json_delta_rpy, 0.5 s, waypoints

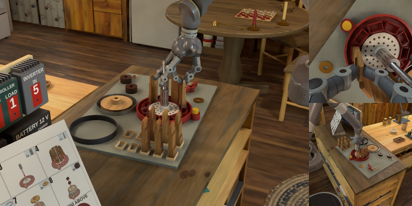R 567 26 156, 7 6 -100, 75 65 9, 4, tips 0 -14 175, 30 94 176, 0 12 177, -30 102 174. Base. Camera 78 1393 806, 36 -81 -46, -91 -41 1

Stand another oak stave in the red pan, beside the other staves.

{"arm": {"position": {"x": 0.1, "y": 0.1, "z": -1.9}, "rotation": {"roll": 0.0, "pitch": -0.1, "yaw": 0.0}, "grip": 0.00, "thumb": {"thumb_x": 0.0, "thumb_y": 8.5, "thumb_z": -4.0}, "index": {"index_x": 0.0, "index_y": 0.1, "index_z": -0.1}, "middle": {"middle_x": 0.0, "middle_y": -13.5, "middle_z": -6.0}, "ring": {"ring_x": 0.0, "ring_y": 3.5, "ring_z": -2.0}}}
